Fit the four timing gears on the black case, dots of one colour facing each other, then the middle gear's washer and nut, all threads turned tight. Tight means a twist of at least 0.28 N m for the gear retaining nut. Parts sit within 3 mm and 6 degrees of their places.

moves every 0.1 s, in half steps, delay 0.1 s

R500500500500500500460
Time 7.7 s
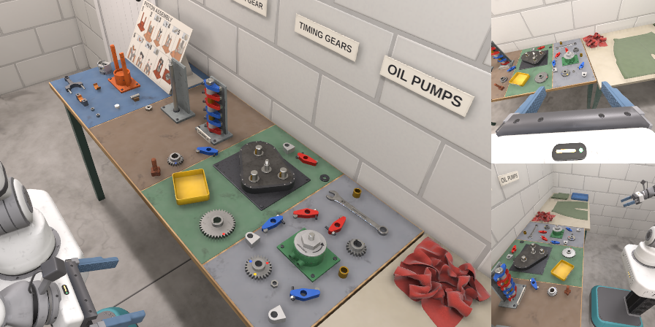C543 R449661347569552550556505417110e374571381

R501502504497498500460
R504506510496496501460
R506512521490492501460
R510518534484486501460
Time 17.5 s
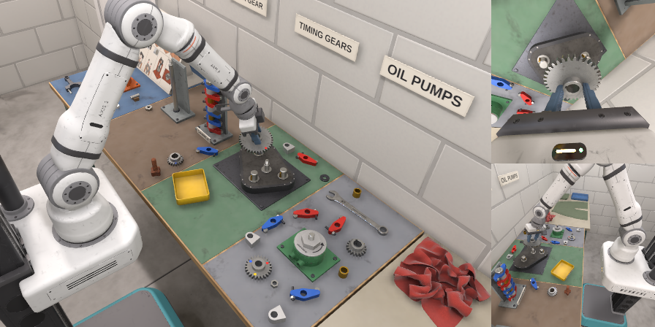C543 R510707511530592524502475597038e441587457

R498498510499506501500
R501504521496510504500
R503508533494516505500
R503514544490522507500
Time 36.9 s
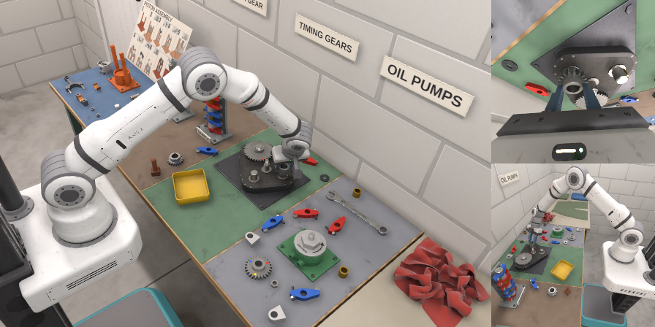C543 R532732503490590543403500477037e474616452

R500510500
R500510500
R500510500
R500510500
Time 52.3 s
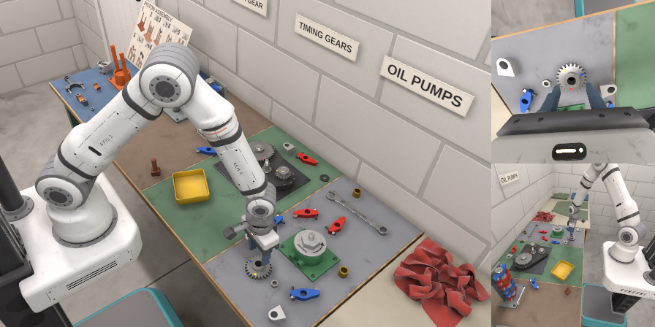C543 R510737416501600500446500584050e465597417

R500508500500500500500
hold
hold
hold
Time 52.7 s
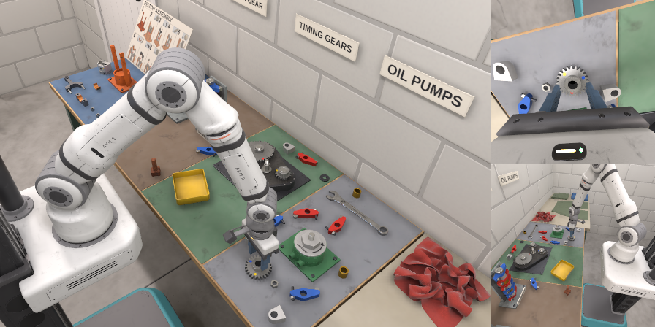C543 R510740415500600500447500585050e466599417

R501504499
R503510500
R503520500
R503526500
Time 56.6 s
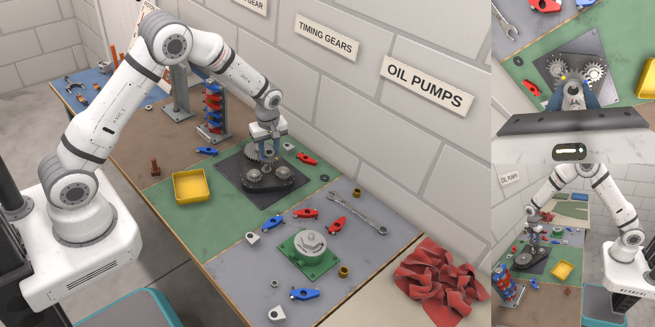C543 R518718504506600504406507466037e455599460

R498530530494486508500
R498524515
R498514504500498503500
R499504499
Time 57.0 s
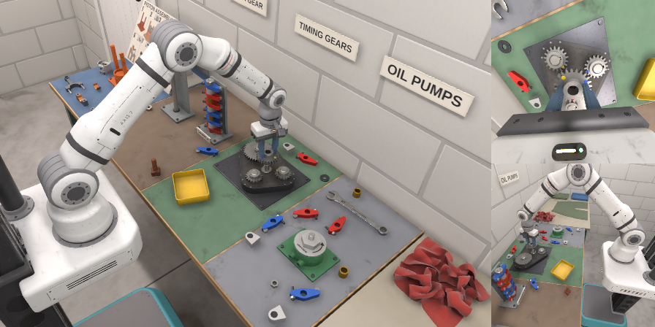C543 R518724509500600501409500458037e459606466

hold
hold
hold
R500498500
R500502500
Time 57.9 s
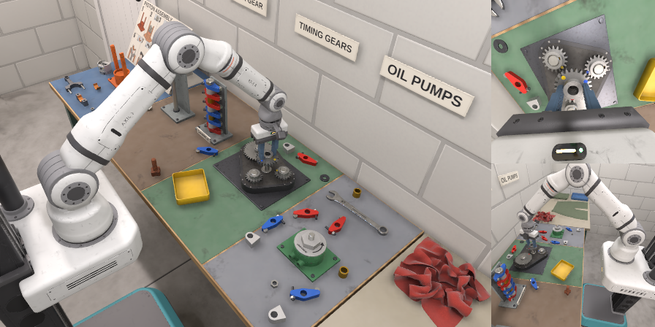C543 R518726509499600501409500458037e460608467

R500508500
R500508500
R500508500
R500508500
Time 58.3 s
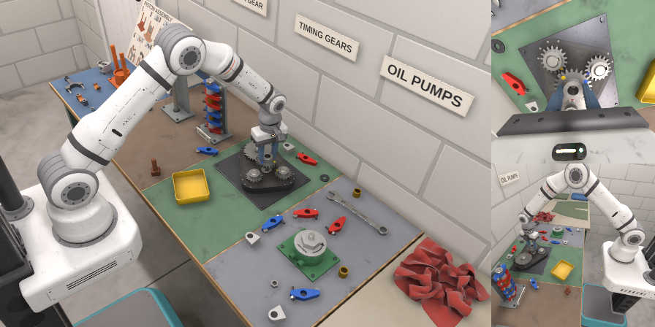C543 R518729509499600501409500458037e461609467

R499508499
R499508499
R499506499
R500506500
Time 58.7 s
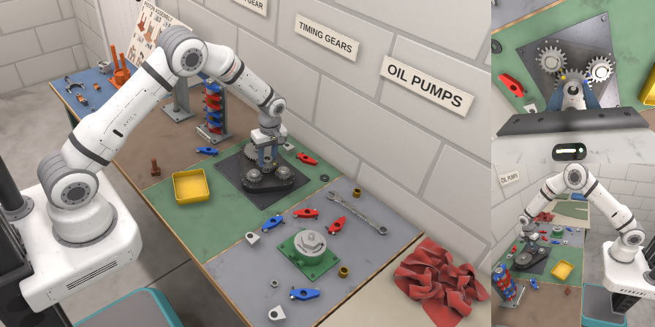C543 R518731509499600501409500458037e462611468

R500508500
R500508500
R500508500
R500508500
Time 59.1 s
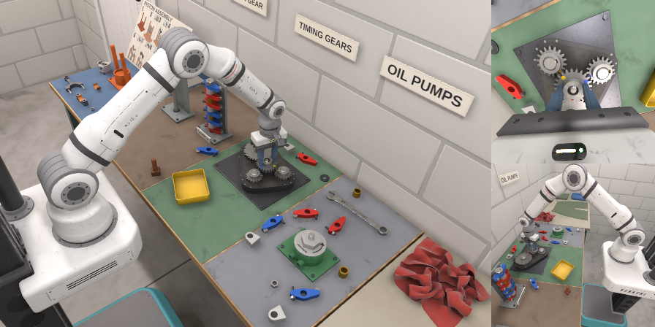C543 R518733509499600501409500458037e463612468

R500508500
R500508500
R500508500
R500508500
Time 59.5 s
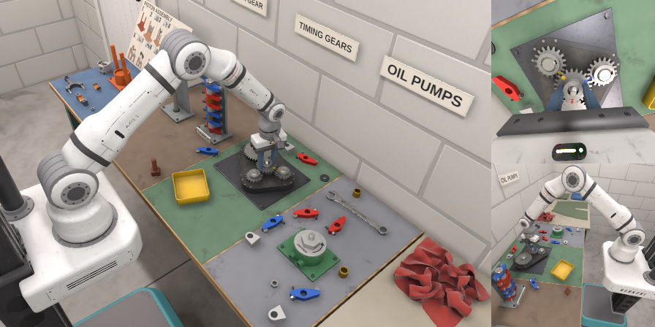C543 R518736509499600501409499458037e464613469

R500508500
R500504500
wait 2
R500500500500500500514
hold
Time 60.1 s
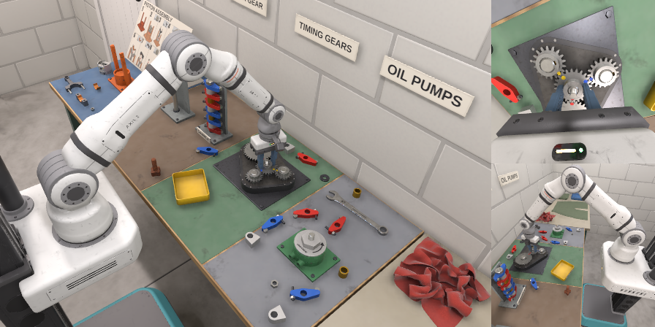C543 R518737509499600501409500458037e464614469

hold
hold
hold
R499498499
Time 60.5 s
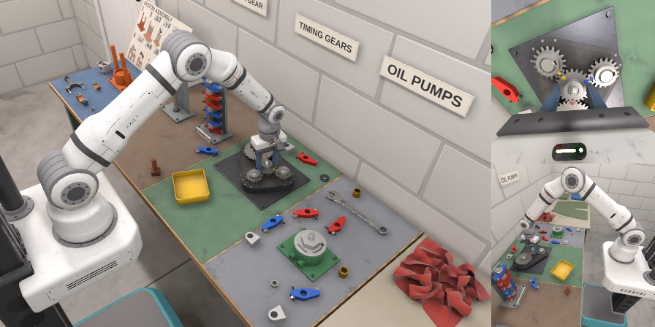C543 R518737509499600501409500458051e464614470

hold
hold
R500500500
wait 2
R500492500
R500482500
R500464500
R500450500500502500493
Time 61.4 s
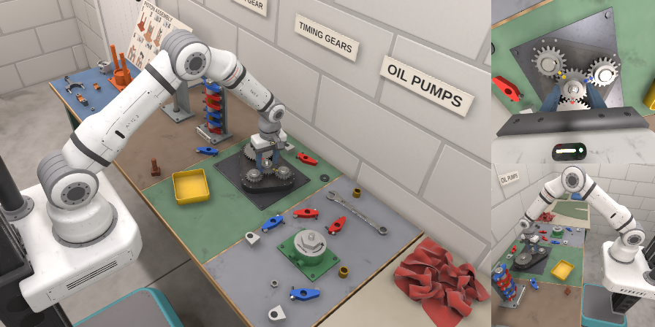C543 R518736509499600501409500458051e464613469

R506442500503508494500
R514444501507518490500
R523454501512528486500
R531466501515534484500
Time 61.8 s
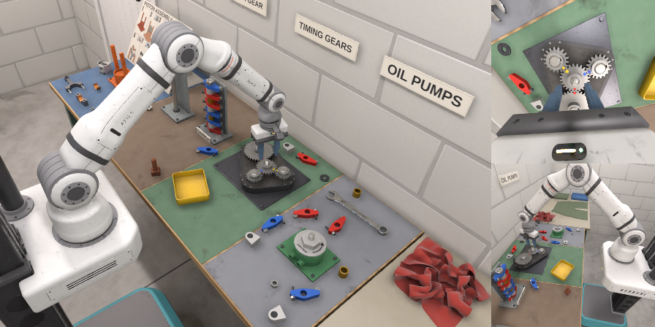C543 R519725509503600503407504464044e460606466

R542478502518542481500
R551482502521548481500
R555488501520550484500
R558492501520552487500
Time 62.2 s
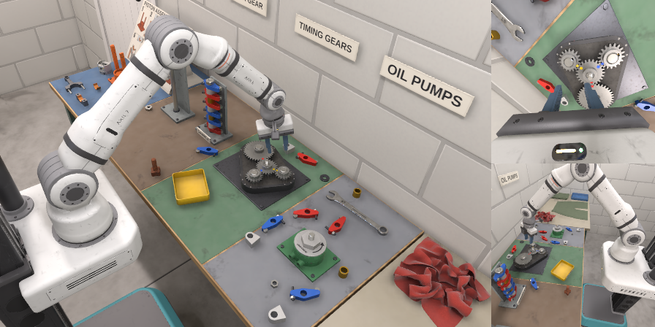C543 R526719510516598512402517489044e458602462

R559500499519554491500
R561504498519554494500
R561508498517556495500
R560508497516556496500
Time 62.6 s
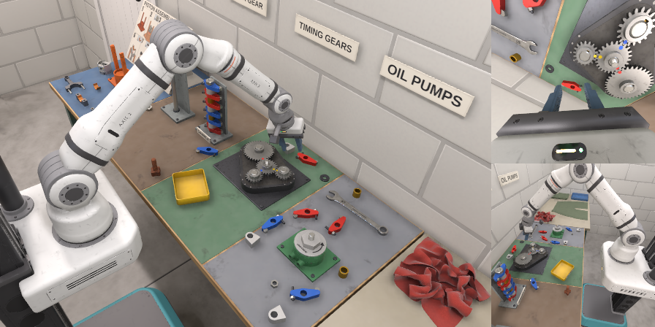C543 R540718510531594517409523535044e461605462

R560512497514556498500
R561514495514556498500
R558518495516556496500
R555520495516556496500
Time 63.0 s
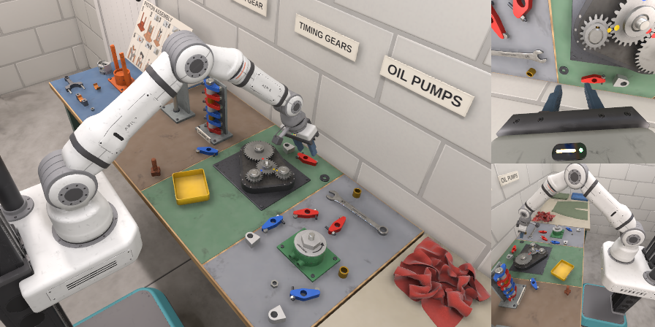C543 R553721509538592513432519571044e467613463

R553524495516554496500
R551530496516552496500
R543536496514548498500
R533540497514544498500
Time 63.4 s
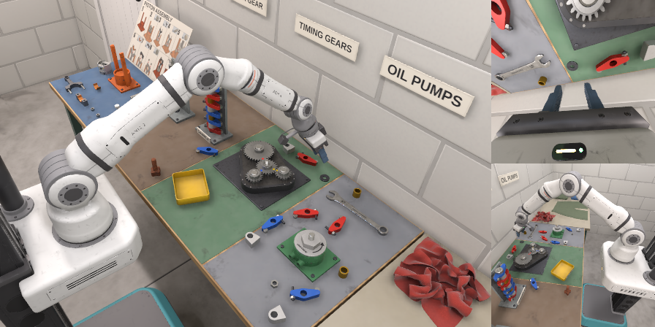C543 R565726508544590507465510593044e472622465

R524546497513536496500
R519548496510530496500
R511546498506522497500
R506540500504512499500
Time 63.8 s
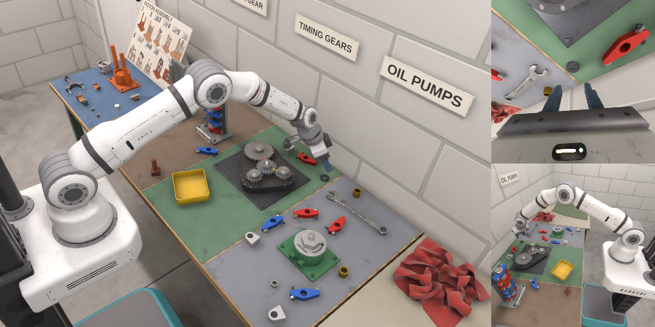C543 R571736508546589502492502600044e477633467

R501528499
R501516499501502499500
hold
R499502501500500500500
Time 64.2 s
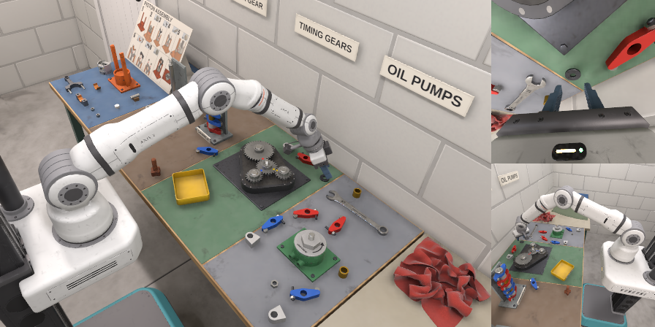C543 R572743508547588501498500600044e478638468

hold
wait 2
R500502500
R500506500
R500508500
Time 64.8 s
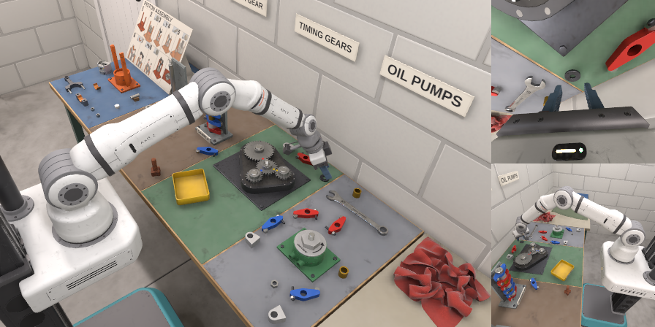C543 R571743508547588501498500600044e478638468

R500508500
R500510500
R500510500
R499510499
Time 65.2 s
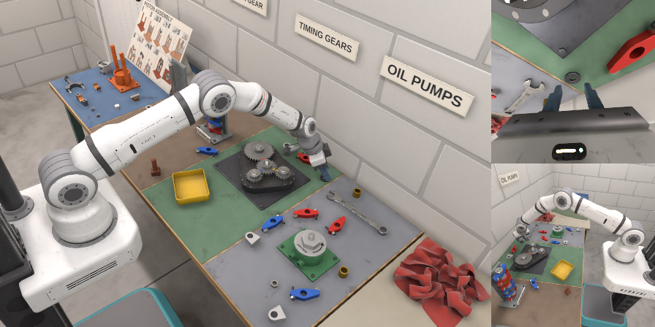C543 R572745508547588501498500600044e479640469

R499508499
R499508499
R500508500
R500510500
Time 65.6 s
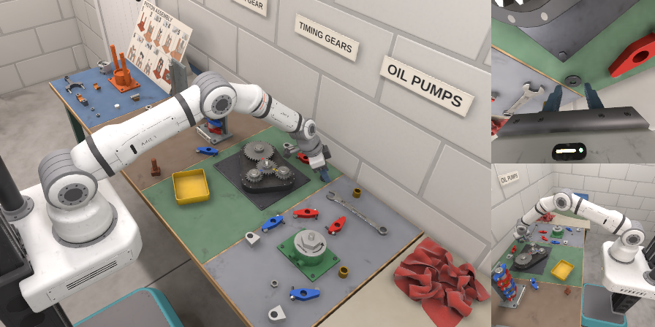C543 R571747508547588501498500600044e479641469

R499510501
R499508501
R500508500
hold
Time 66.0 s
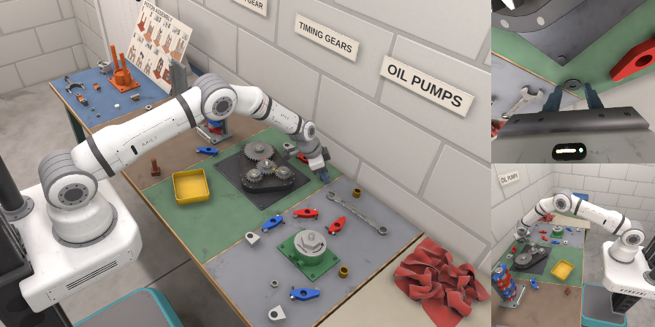C543 R571749508547588501498500600043e479642469

R500500500
hold
hold
hold
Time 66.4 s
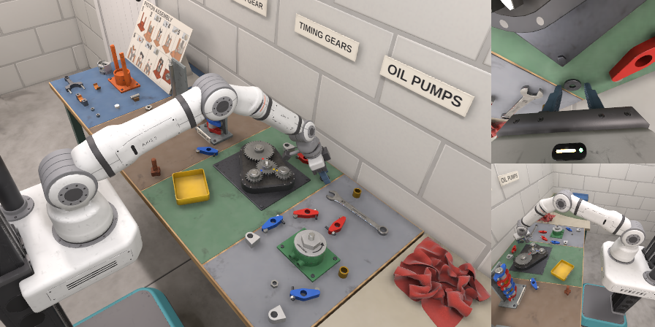C543 R571749508547588501498500600044e479642469

hold
hold
R500500500500500500480
hold
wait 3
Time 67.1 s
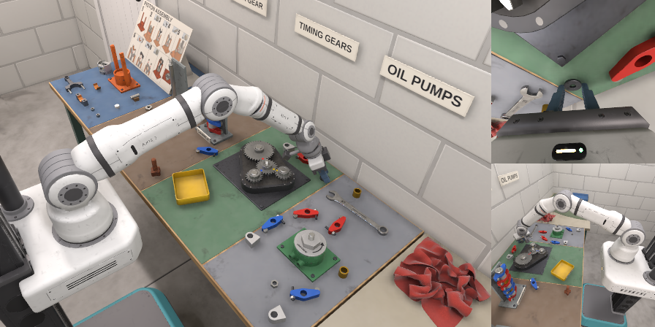C543 R571749508547588501498500600033e479642469

hold
R499492499
R499482499
R496464501
R487448501501500501500
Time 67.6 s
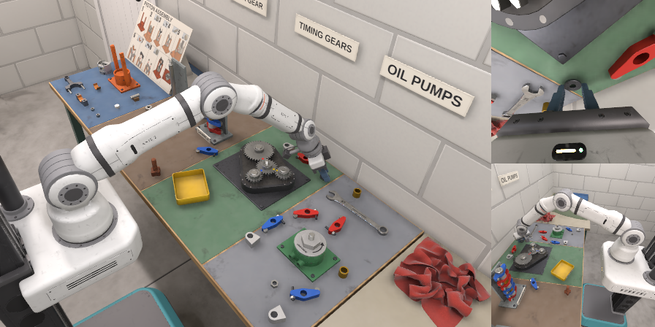C543 R571747508547588501498500600033e479641469

R466438502506500503500
R443436504508500503500
R421440506510502505500
R405448506508504506500
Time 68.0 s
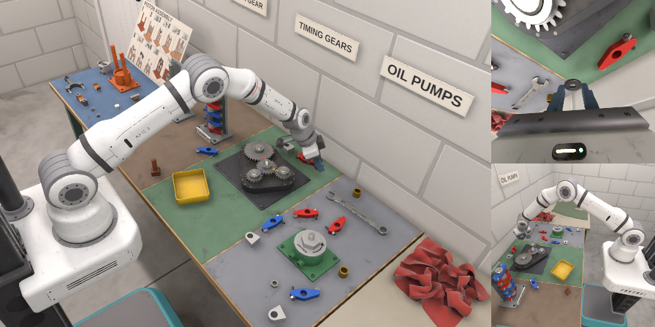C543 R563734508546589505498496600033e474628467

R397458503505506506500
R394466503503506503500
R397474503497506500500
R404480502493508498500
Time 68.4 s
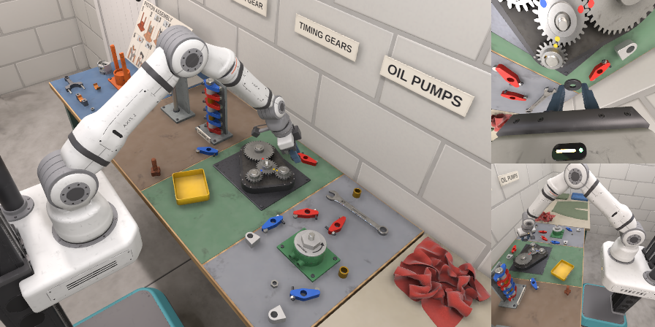C543 R541726509544590506502492600033e463610467

R415490500490508498500
R428496499492506497500
R445506499493504498500
R459514500494504497500
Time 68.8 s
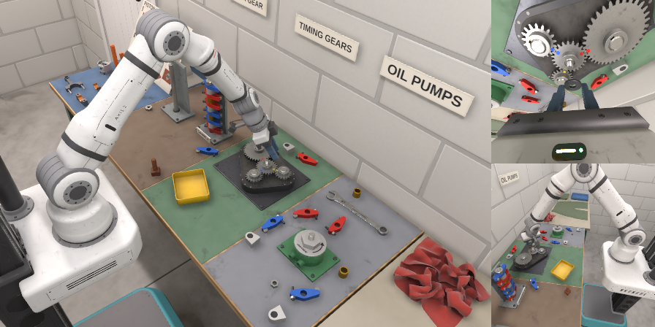C543 R524724509546589499507498600033e452602469

R476518501
R490514501
R497508500
hold
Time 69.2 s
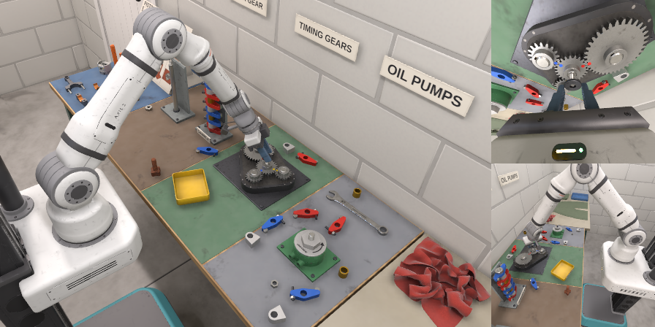C543 R519727509547588496508500600033e450602472

hold
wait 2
R500502500
R501506499
R501510499
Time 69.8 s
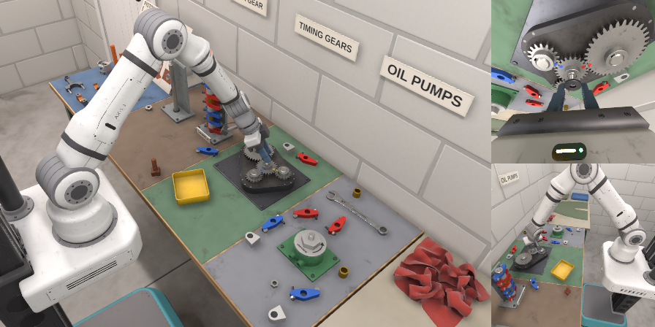C543 R519728509547588497508500600033e450602472

R500510500
R499510499
R499508499
R500510500
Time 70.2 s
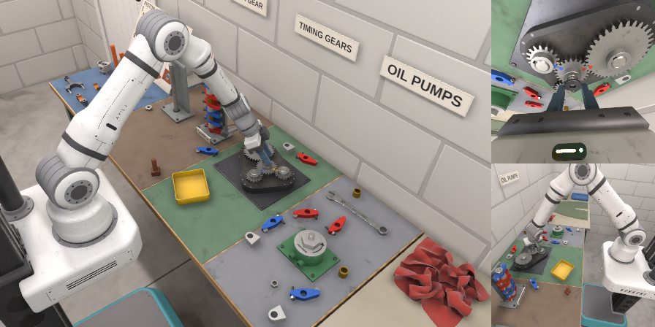C543 R519730509547588497508500600033e451603472

R500510500
R500510500
R500510500
R500510500
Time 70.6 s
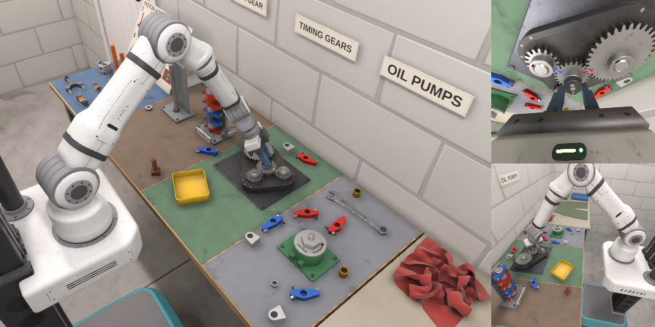C543 R520732509547588497508500600033e452605473

R499508501
hold
hold
R500502500500500500511
R500500500
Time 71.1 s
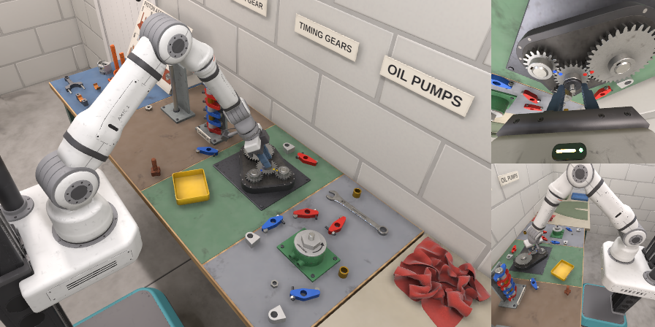C543 R520733509547588496508500600033e453606474

hold
hold
hold
hold
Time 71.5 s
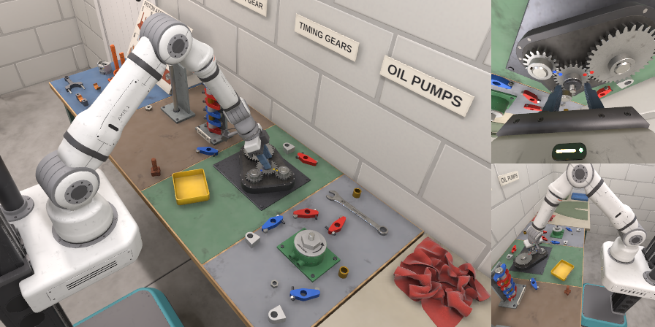C543 R520733509547588496508500600044e453606474

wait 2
R500490500
R499480499500500500487
R499466496
R500456489
R501458469499498501500
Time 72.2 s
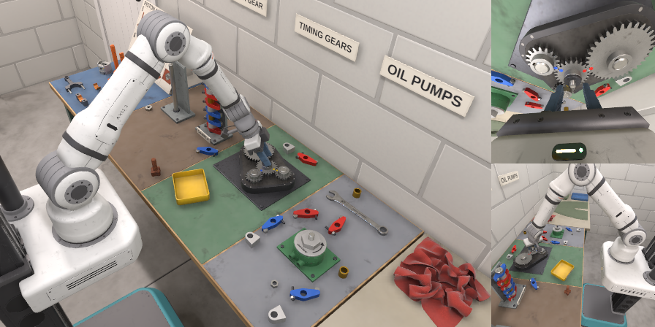C543 R519729509547588496508500600034e451603472

R503468445497494506500
R504480419497492508500
R503490404497492508500
R501498392495490510500
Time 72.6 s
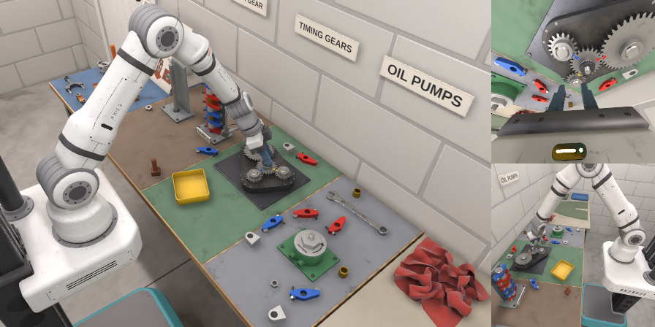C543 R520722498544590497505501600031e450597464

R501502390494488511500
R503504388495488513500
R503506388495488513500
R501508390494488514500
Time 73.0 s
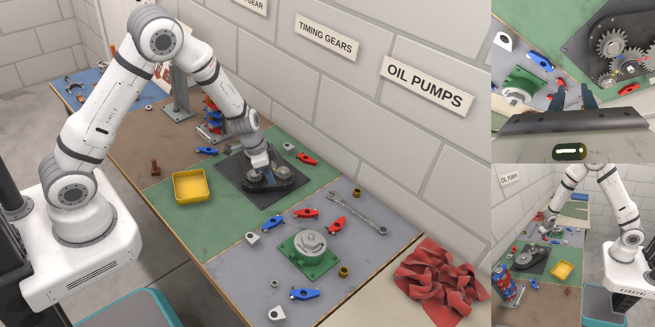C543 R521723475537593497496505600031e452592451

R500508391494488514500
R500510391495488515500
R498512390497486514500
R497514388498486515500
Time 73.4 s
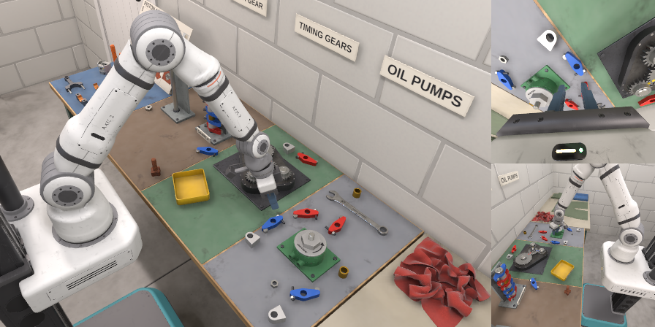C543 R522724451528596497487507599031e456591438

R496516389498488518500
R497518391498488518500
R498522392498488518500
R497530399501488518500
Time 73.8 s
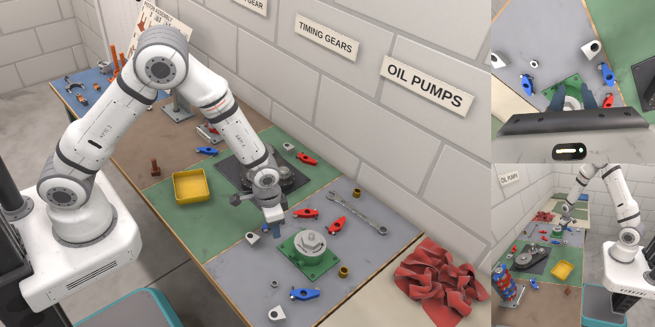C543 R521728428516599498477506597031e460593425

R498536409502490517500
R497542426501494516500
R496544443500496511500
R497542462500496506500
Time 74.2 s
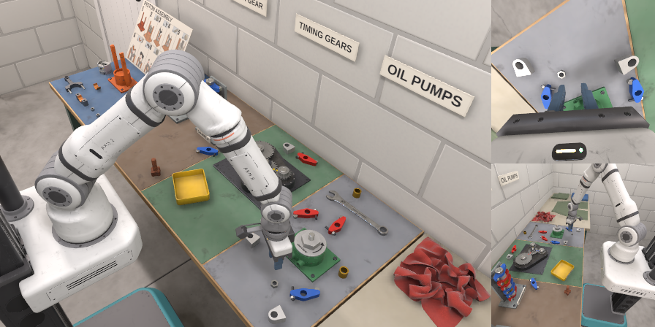C543 R521735409504600500470501595031e467600414

R498536474501498504500
R499526487500498503500
R500518494
R500508500
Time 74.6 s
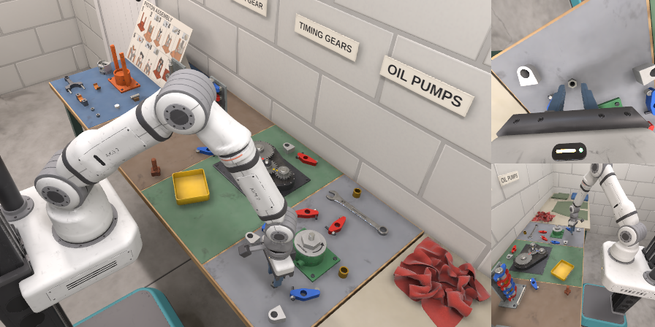C543 R521743402500600500468500595031e472606409

hold
hold
R500506500500504500500
R503514500500506500500
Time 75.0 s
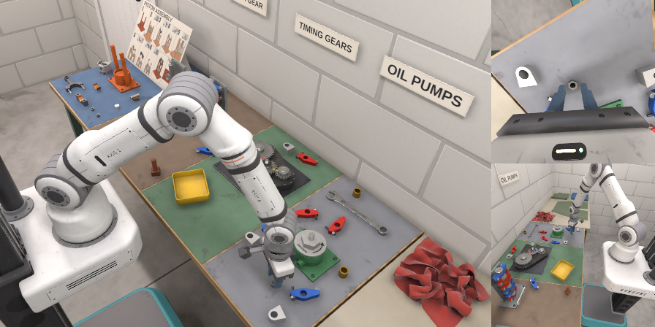C543 R521744402500600500468500595031e472607409

R503522500
R503524500500502500500
R500520500
R500512500
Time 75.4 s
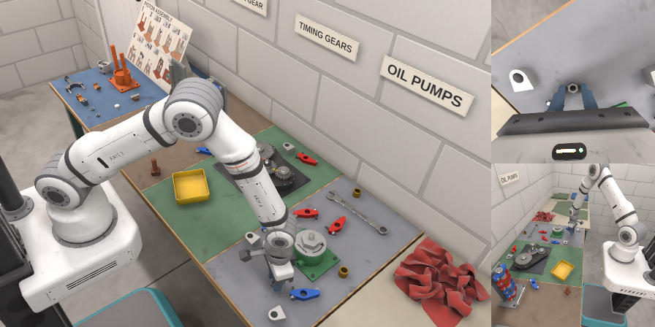C543 R521749403500600500471500596031e475610409

hold
hold
R500500500500500500469
hold
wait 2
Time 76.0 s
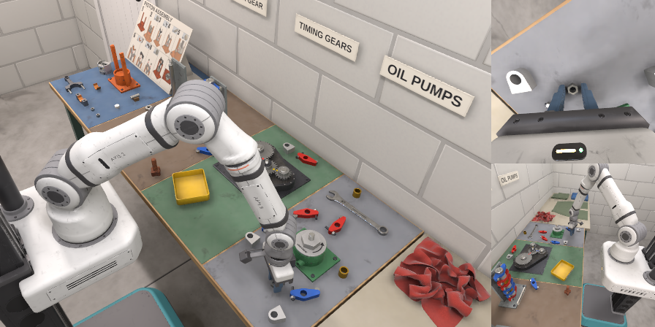C543 R521750403500600500471500596030e476611409

hold
hold
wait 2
R500492500
R500480500
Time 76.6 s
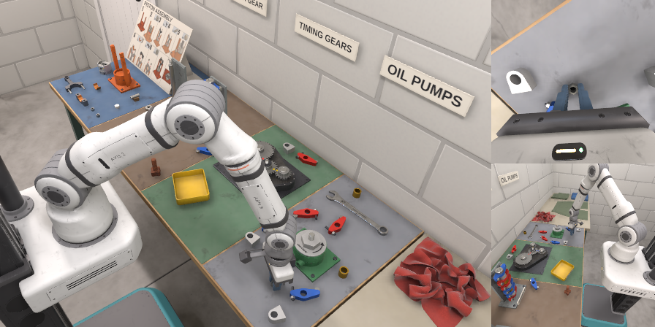C543 R521750403500600500471500596018e476611409

R500462500500500497500
R503448506499496496500
R509434519498484489500
R517428533495472480500
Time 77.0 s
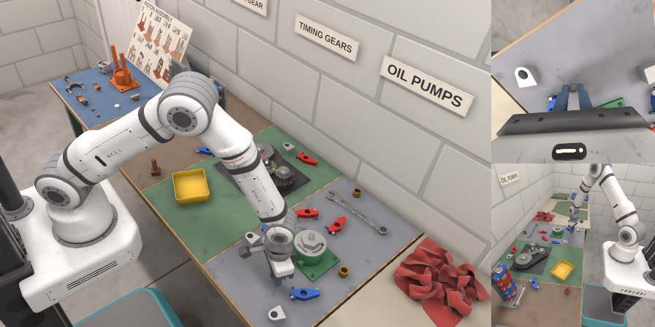C543 R522743403502600500470501595018e472606410

R524426546494462473500
R528430559493454471500
R530434570492450474500
R530438576491448478500
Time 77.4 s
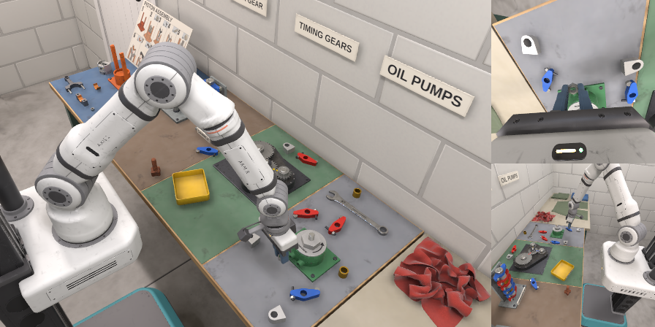C543 R526728412519598498447512584018e461594416

R527444582489446483500
R524452587489444485500
R518460590488442490500
R512468592488442492500
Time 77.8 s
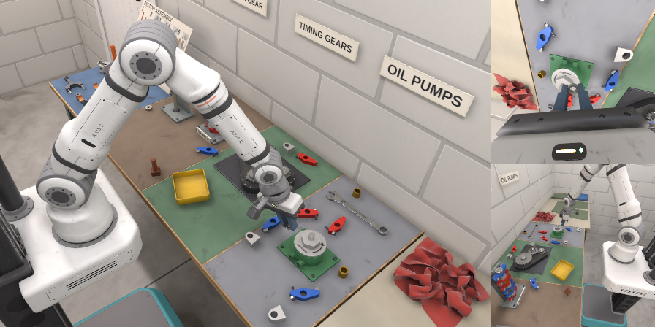C543 R531716430533594501422526556018e454588425

R506478595488444492500
R499486596488444492500
R495490595486442494500
R492496595487442495500
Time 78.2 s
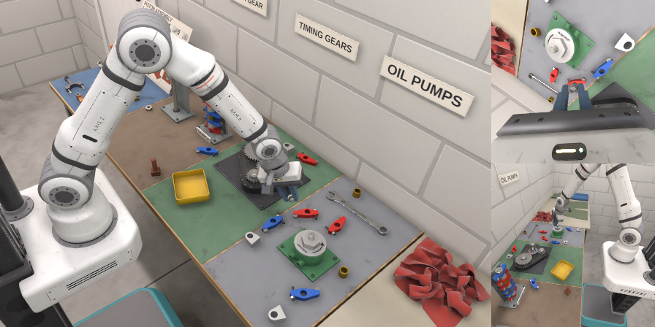C543 R533711450536593507408535516018e451587433

R488502596487444495500
R484508594487444495500
R480510593486444497500
R478514591484444501500
